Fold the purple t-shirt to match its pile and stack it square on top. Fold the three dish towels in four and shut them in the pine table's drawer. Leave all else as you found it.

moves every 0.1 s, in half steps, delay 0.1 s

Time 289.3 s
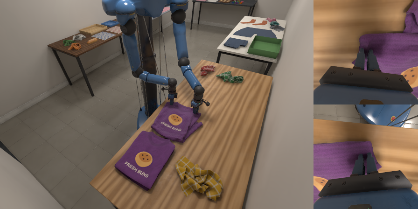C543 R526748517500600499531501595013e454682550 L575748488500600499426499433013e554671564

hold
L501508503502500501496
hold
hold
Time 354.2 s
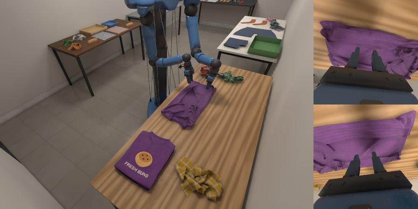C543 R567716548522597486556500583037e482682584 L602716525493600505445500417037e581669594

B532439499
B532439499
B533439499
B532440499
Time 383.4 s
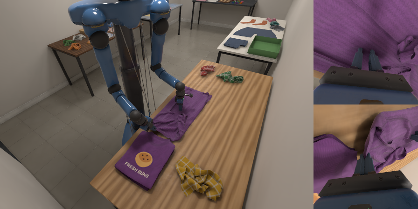C543 R489738439549585520544457579005e415682493 L545748500507600496476498403022e494680567

hold
R500500500500500500497
L500506500
hold
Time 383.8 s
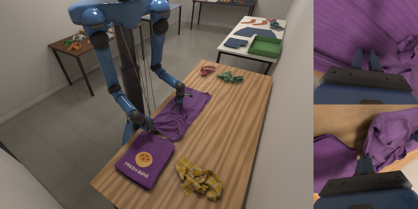C543 R488738439549585520544457579005e415682493 L545748500507600496476498403022e494680567

R501500498500500500509 L500508500
R501500498500500500497
hold
L500506500
R500500500500500500509
L500508500
hold
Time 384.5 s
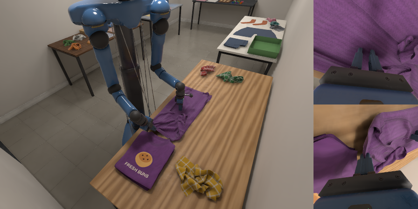C543 R489738439549585519544457579003e415682493 L545748500507600496476498403022e494680567

R501500498499500502509
L500506500
R501500498500500500500
L500508500
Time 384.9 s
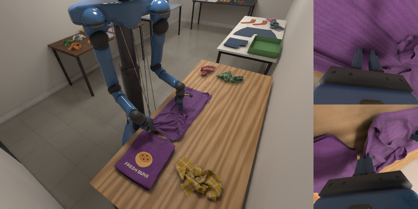C543 R488738439549585519544457579004e415682493 L545748500507600496476498403022e494680567

hold
hold
R499504502
R499508506
R498510508
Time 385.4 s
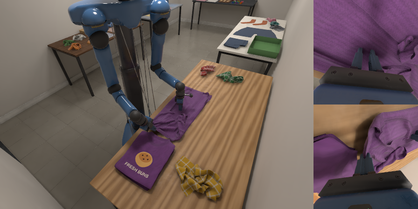C543 R488738439549585519544457579004e415682493 L545748500507600496476498403022e494680567

R497512505
R498510504
R499506502 L500506500
hold
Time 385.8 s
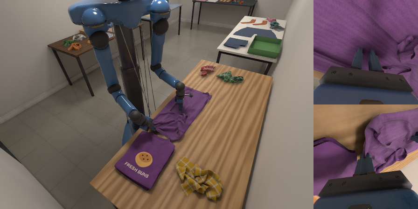C543 R488739440549585519544457579004e414682494 L545748500507600496476498403022e494680567

L500508500
R501502498499500502510
R501502498499500502508
L500506500
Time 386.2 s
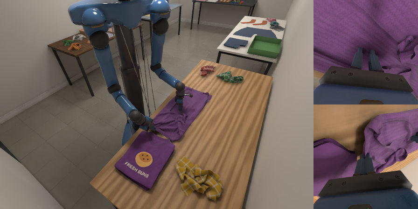C543 R488740440549585519544457579004e414682494 L545748500507600496476498403022e494680567

hold
R501502498500500500504 L500508500
hold
R500500500
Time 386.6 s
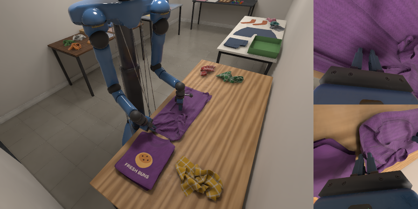C543 R488740440548585519545457579012e414682494 L545748500507600496476498403022e494680567

hold
R501502498500500500506
R501502498
hold
